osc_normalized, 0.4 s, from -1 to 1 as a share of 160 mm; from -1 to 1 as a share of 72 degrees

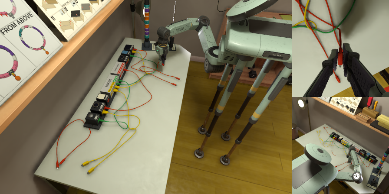R 601 -27 108, 0 1 -100, -58 -81 0, 10. Base. Camera 353 1127 984, 21 -64 -73, -95 -31 -1

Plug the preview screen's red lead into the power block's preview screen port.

[0.395, 0.197, 0.001, 0.002, 0.008, -0.555, 0.99, 0.000, 0.000, 0.000]
